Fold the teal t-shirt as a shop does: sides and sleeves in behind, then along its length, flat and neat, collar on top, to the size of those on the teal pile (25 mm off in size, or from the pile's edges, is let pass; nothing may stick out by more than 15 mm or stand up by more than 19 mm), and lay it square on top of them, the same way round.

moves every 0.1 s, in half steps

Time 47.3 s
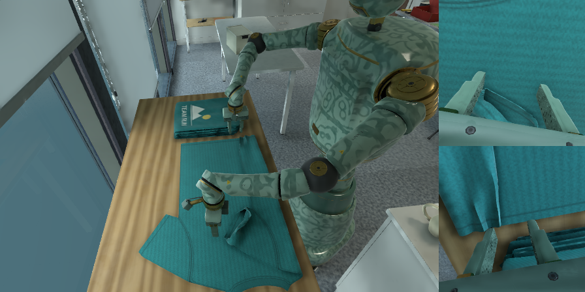C543 R511691478500600500401500487042e539610539 L492698360500600500505500600071e562625351

R487464499 L515468502
R485466498 L512470502
R491478500 L508480502
hold
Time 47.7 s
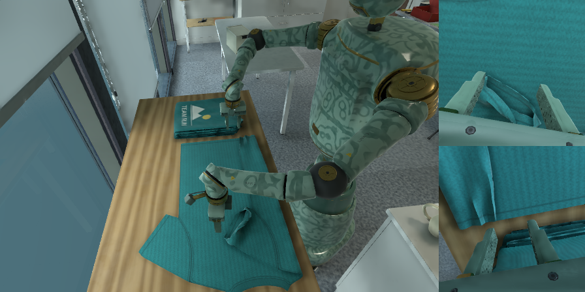C543 R508685478500600500401500487042e538606539 L494692361500600500505500600071e564623346

hold
L502500501
hold
L503500499
L510500499500502500500
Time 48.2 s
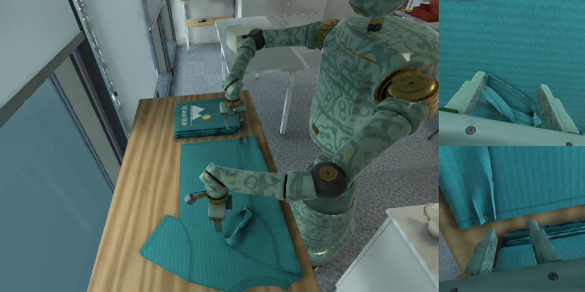C543 R508685478500600500401500487042e538606539 L494692361500600500505500600071e564623345

L521500500500506500495
L534502501500514500500e525496468
L546504500500520500496
L554504498500522500500
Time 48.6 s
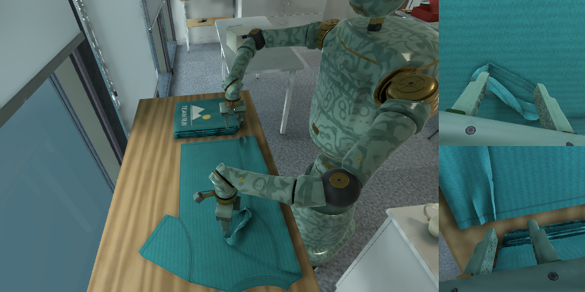C543 R508685478500600500401500487042e538606539 L502693361500600499516501599061e569623339

L556504499501522498496
L556506499501522498500
L556506499500524500496
L558506498500524500500
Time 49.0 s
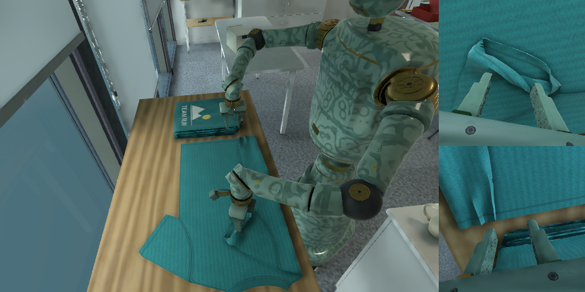C543 R508685478500600500401500487042e538606539 L514694360499600499532501595053e577623331

L558504498501522498497
L556504499501522498500
L550504500501520498500
L538504501501516498500
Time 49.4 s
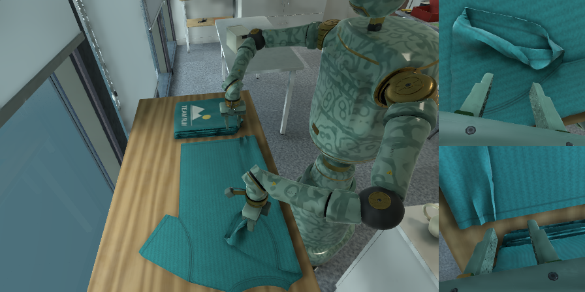C543 R508685478500600500401500487042e538606539 L525696360500600500546500589050e586623325

L525504500500510500500
L513508498500506500500
L505516498500502500497
L500524500
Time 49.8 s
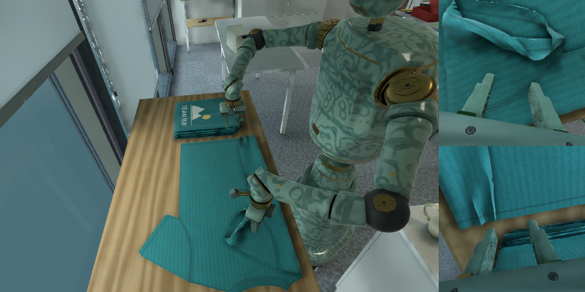C543 R508685478500600500401500487042e538606539 L527698360500600500550501587048e588623324

L499530502
L502528501
L500520500
L496510503
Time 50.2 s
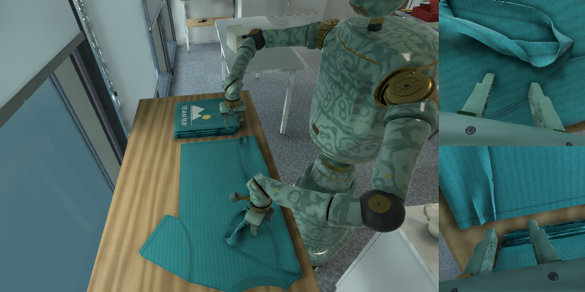C543 R508685478500600500401500487042e538606539 L527703360500600500549500587047e588626326

L493502505
L486500508
L481498510
L476500514
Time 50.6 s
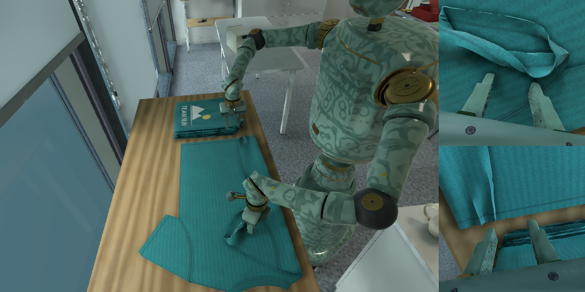C543 R508685478500600500401500487042e538606539 L524704362500600500549500587047e585627328

L473500515
L473500515
L475500516
L475500516
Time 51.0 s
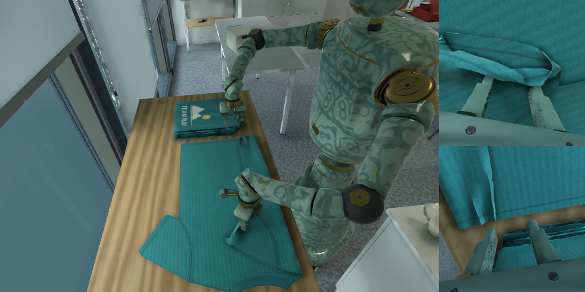C543 R508685478500600500401500487042e538606539 L518704365500600500549500587047e580628332

L473498515
L473498515
L472500517
L473502515
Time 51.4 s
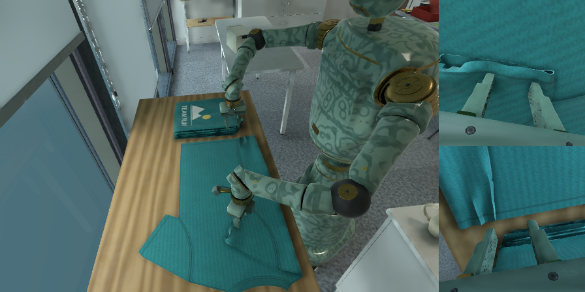C543 R508685478500600500401500487042e538606539 L512704368500600500549500587047e576629336

L473500515
L473500515
L473500515
L476500514
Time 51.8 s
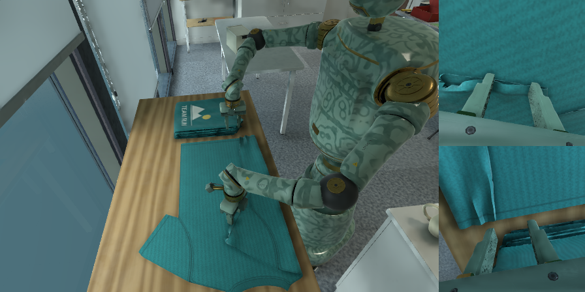C543 R508685478500600500401500487042e538606539 L506704371500600500549500587047e571630342

L479498513
L485498510
L488498505
L488490500
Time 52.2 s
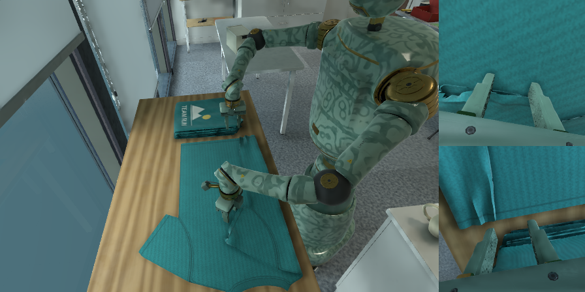C543 R508685478500600500401500487042e538606539 L503704373500600500549500587047e568630345

L485480498
L478468495
L473458492
L468452491
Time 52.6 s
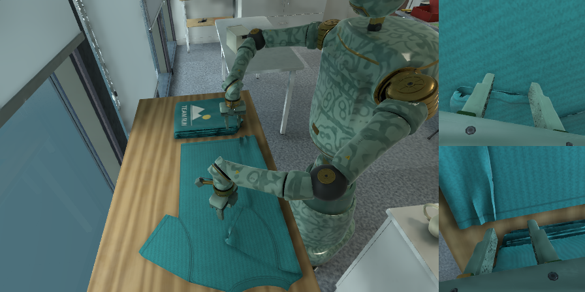C543 R508685478500600500401500487042e538606539 L498697372500600500549501587047e565627347

L470454492
L476462494
L482474495
L492486498
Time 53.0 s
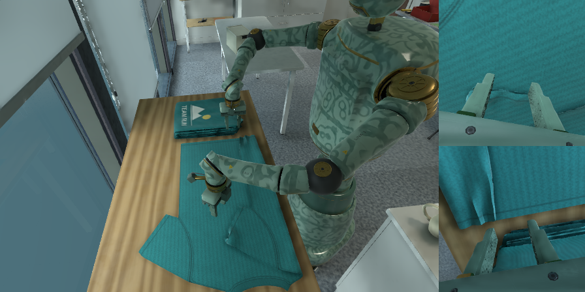C543 R508685478500600500401500487042e538606539 L493690371500600500549500587047e562623349

hold
L500498500
hold
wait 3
Re498504503 Le498502492
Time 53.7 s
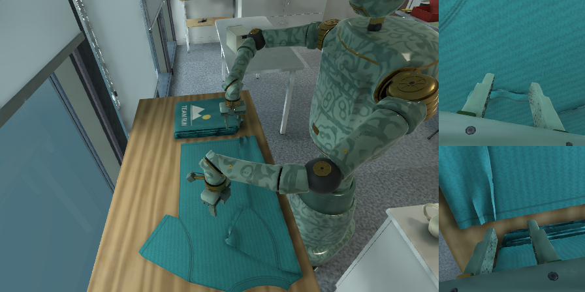C543 R508685478500600500401500487042e538606539 L493690371500600500549501587047e562623349

R501498498e497506505 L500498500e497506489
Re496508507 Le498510487
R500494500e496508507 Le498512487
Re495512509 L503496499e499514486
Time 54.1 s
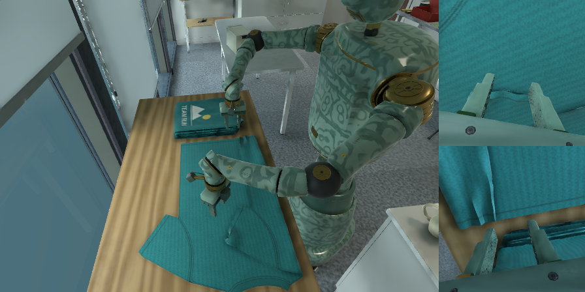C543 R508685478500600500401500487042e537608540 L493690371500600499550501587047e561625346

Re495512509 L502496501e497516485
Re493514508 Le495518484
Re492516510 Le495520484
Re492518510 Le494520483
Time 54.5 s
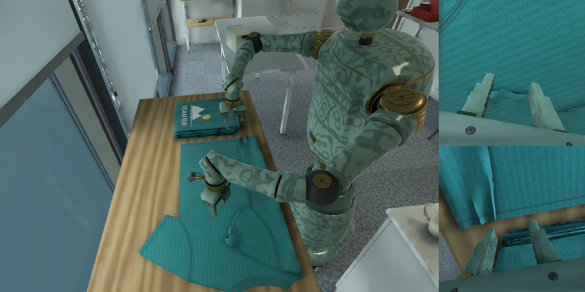C543 R508685478500600500401500487042e536611542 L493690371500600500549501587047e560629343

Re492518510 Le494522483
Re492520510 Le494522483
Re491518509 Le493522484
R502498501e491518509 L500498500e491522483
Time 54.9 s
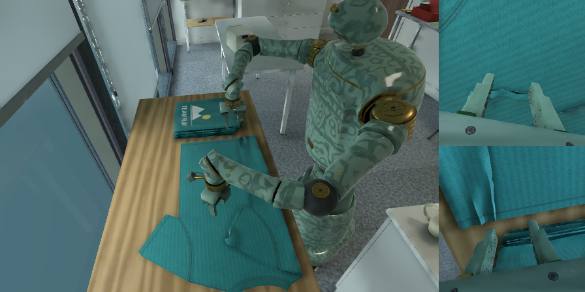C543 R508685478500600500401500487042e534615544 L493690370499600499549501587047e559633339

Re491522509 Le491522483
Re491524509 Le491522483
Re490522506 Le490522485
R500498500e490522506 Le490522485
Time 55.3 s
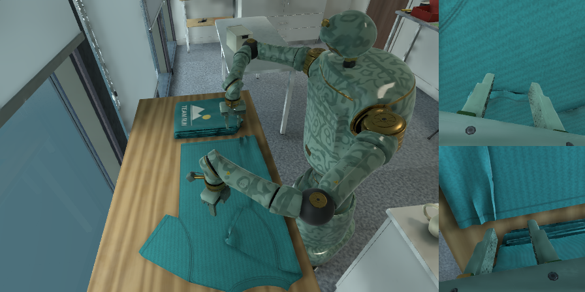C543 R509685478500600500401500487042e532620546 L493689371499600499550501587047e557638336

Re490522506 Le490520485
Re490522506 Le489520487
Re490522506 Le489520487
R502500501e488524505 Le489520487
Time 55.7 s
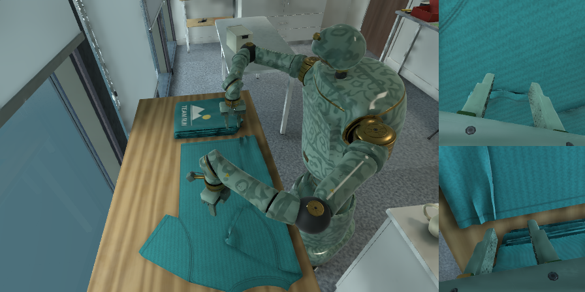C543 R508684478500600500401500487042e530625547 L493689370499600499550501587047e555643333

Re489524503 Le489520487
R500500500e489524503 Le488518489
Re489522503 Le488518489
R502500501e487524502 L502500501e488520489
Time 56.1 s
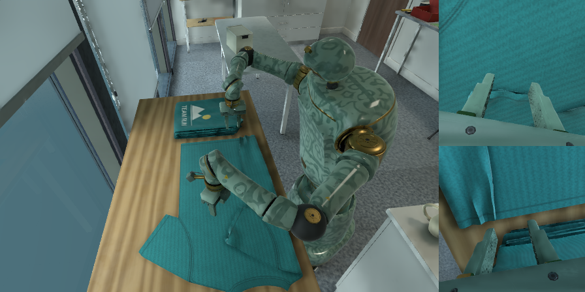C543 R509685478500600499401500487042e528630548 L493689370499600499550501587047e553647330

Re487524502 Le487518490
R500500500e490520501 L500500500e490514492
Re491514500 Le491510495
R502500501e494512499 L502500501e493510496
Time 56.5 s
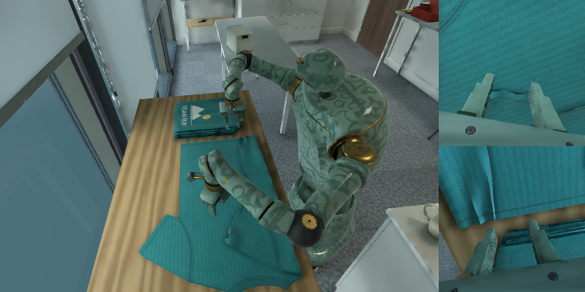C543 R508685478500600499401500487042e526634548 L493689370499600499550501587047e551650328

R502502501e494512499 Le495510497
Re496508500 Le497506498
hold
Re497506498 Le497504498
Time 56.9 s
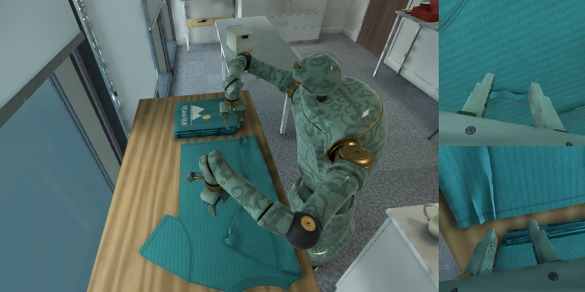C543 R508685478500600500401500487042e525636548 L493690370500600499550501587047e550651328

hold
R500502500
L500498500
hold
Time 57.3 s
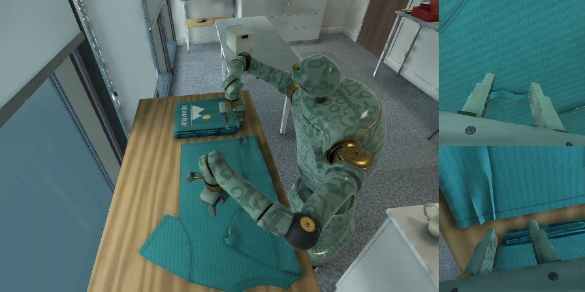C543 R508685478500600500401500487042e524636548 L493690370500600499550501587047e549651328

hold
hold
B503500495
B507501485
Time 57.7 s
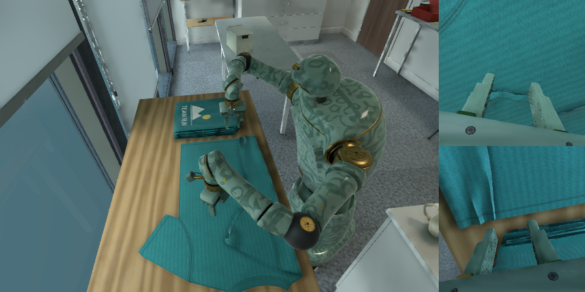C543 R508685478500600500401500488042e525636549 L493690371500600500550501587047e548651328

B511501476
B514502470
B515502469
B513502471
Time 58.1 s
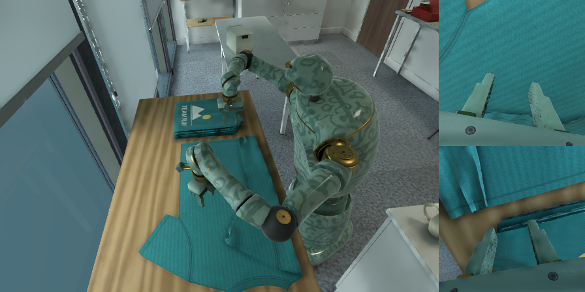C543 R506685487500600500400500496042e528636555 L481690381500600499557501582047e534651334

B510501478
B506500487
hold
hold
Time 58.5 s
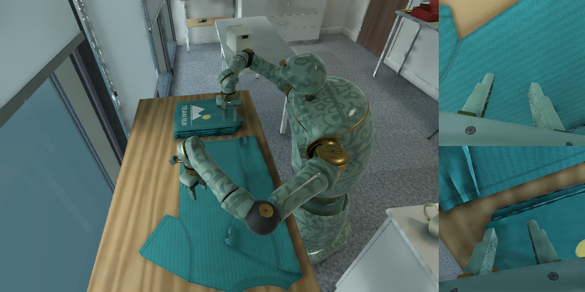C543 R504685492500600499400500500042e530636559 L475690387500600499560501580047e526651337

hold
R498498499 L499500497500502500500
R492500498 L494500494498506499500
R487498495 L492500489498510499500
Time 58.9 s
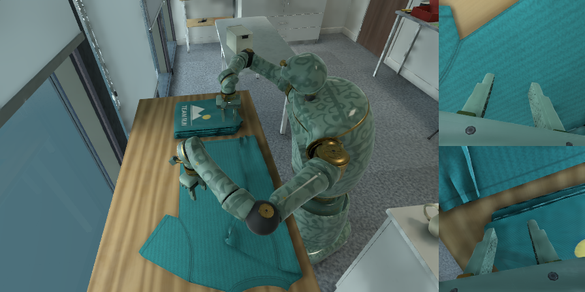C543 R504685491500600500400500500042e529636559 L475690386500600499562501579047e526652337

R482498492500498500500 L489500487498514499500
R476498489 L485502482496518500500
R470498488500498500500 L480502478496522500500
R465498485500498500500 L476502473494526499500
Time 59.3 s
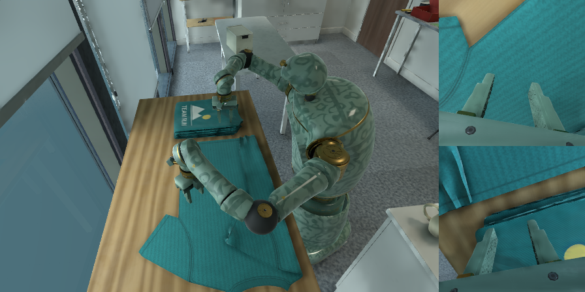C543 R499685489501600500400501499042e527636556 L472690383500600497571502570047e525653338

R461498483499496502497 L473504471494530499497
R459498484 L473504471494530499500
R459498484500498500500 L472502468494530499500
R460498482502498501500 L472502468494530499500
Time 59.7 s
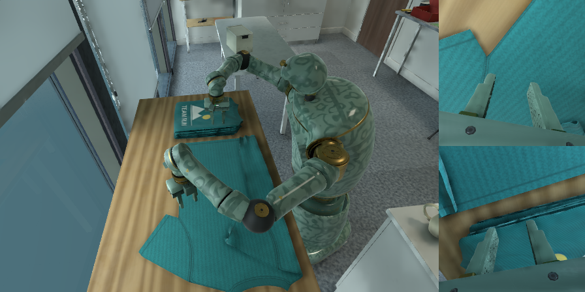C543 R490684486501600499400501497039e523635550 L466691376501600492585504553044e523655341

R460498482501496503500 L472502468494532499500
R459498484499496502500 L472504468494532499500
R459498484 L471504470494530499497
R459498484500498500500 L472502468493530501500
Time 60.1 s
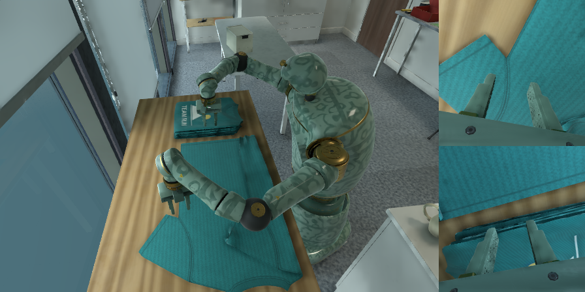C543 R481684482501600500400501495039e519634543 L459692370500599488595504532042e521657343

R460498482502496501500 L472502468493532501500
R460496482501496503500 L471502470493532501500
R459498484499496502497 L471502470494530499500
R459498484499498502497 L471502470492530498500
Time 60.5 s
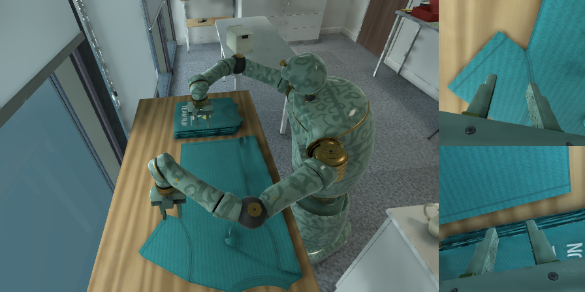C543 R472684479500600500400500492036e516634536 L453693363497599484599504509041e519660347

R458498481499498502500 L470502467492532498497
R458496481 L471502470493532501500
R459498484502496501500 L471502470493530501500
R459498484502496501500 L471502470494530499500
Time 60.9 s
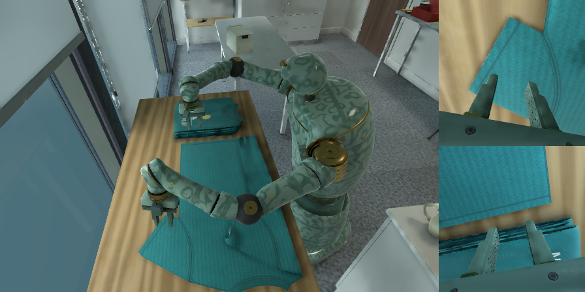C543 R463684475500600500400500490036e513633526 L446694357494598480599503486038e517662351

R460498485 L473502471494530499500
R465498485499498502500 L474500472493528501500
R469498485 L476500477495526502497
R475498488500498500500 L480500482496520500500
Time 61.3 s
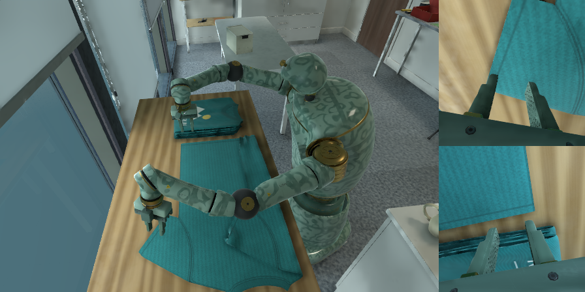C543 R455684472500600500401500488036e511634517 L441694351491597478594501466035e515661355

R480498491500498500500 L484500484496516500500
R485498494 L490498490497512501500
R490498497 L495498493499508502500
R495498497 L498498495
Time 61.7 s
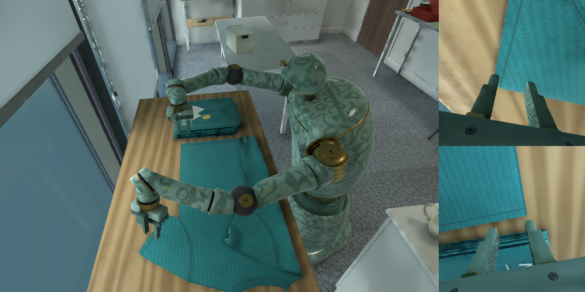C543 R451683471500600500401500488036e511635511 L438695349489597477591500458035e514660356

L499498497
hold
hold
R502498501
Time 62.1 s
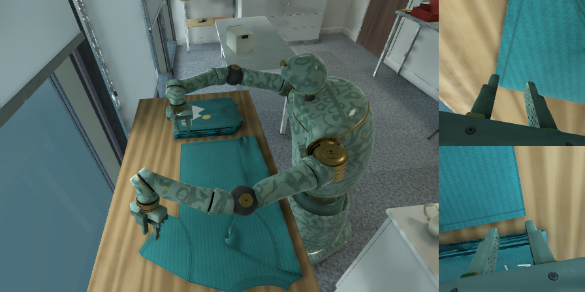C543 R451684470500600500401500488036e511635510 L438695348488597477590501457035e514659357

hold
R501496503 L502498501
hold
hold
L502498501
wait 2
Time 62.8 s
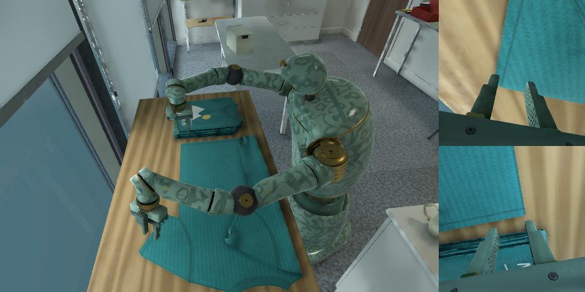C543 R451683471500600500401500488036e511634510 L438695348488597477590501457035e514660357

R502506501 L502500501
R502514501 L502506501
R501526503 L500512500
R501536503 L500516500
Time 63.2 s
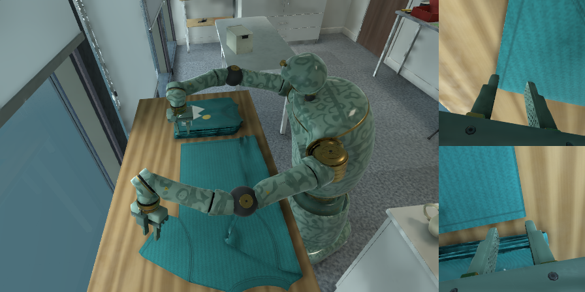C543 R451687471500600500401500488036e511636511 L437697348488597477590501457035e514660357

R501542503 L502518501
R501542503 L502518501
R501542503 L501518498
R501542503 L500518500
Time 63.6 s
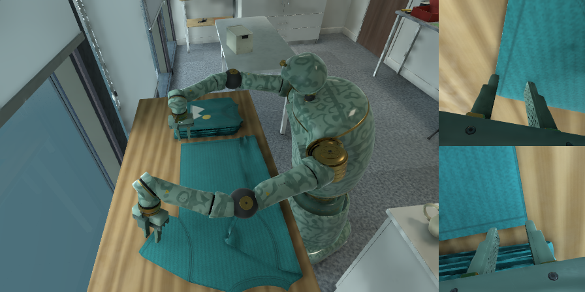C543 R450697472500600500401500488036e510641513 L437701348488597477591501457035e515662356

R501540503 L500518500
R501538503 L502516501
R501530503 L503512499
R500520500 L501508498
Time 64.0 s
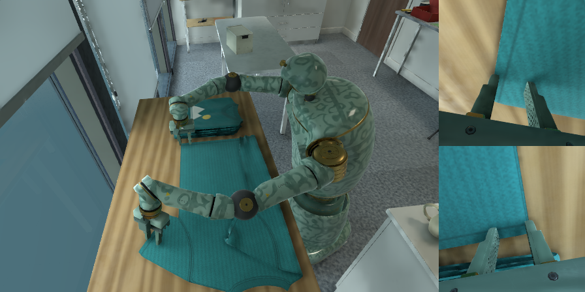C543 R450704472500600500401500488036e509646514 L437704348488597477590501457035e515664356

R500508500
hold
R502498501
L502498501
hold
R502500501 L502500501
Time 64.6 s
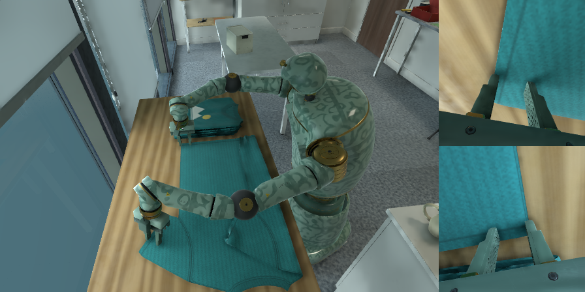C543 R450705472500600500401500488036e509647514 L437705348488597477590501457035e515665356

R502502501 L502502501
hold
R501500498
hold
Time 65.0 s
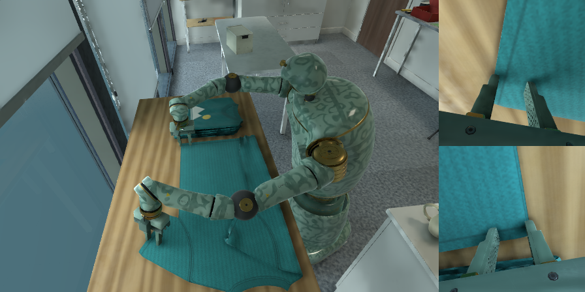C543 R450706472500600500401500488036e509647514 L437705348488597477590501457035e515665356

R502498501500498500497
R502498501500498500496
R500498500499500502509
hold
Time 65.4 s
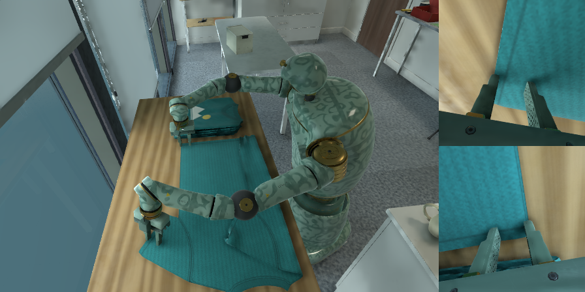C543 R450706472500600500401500487035e509647514 L437705348488597477590501457035e515665356

hold
R502502501 L500502500
R502504501 L500504500
L502502501
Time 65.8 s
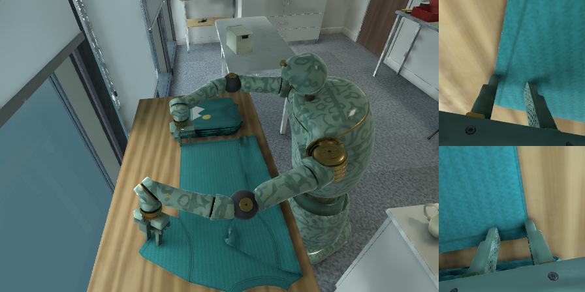C543 R450706472500600500401499487035e509647514 L437706348488597477591501458035e515665356

hold
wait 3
R501502498 L501502498
R503504499 L501504498
hold
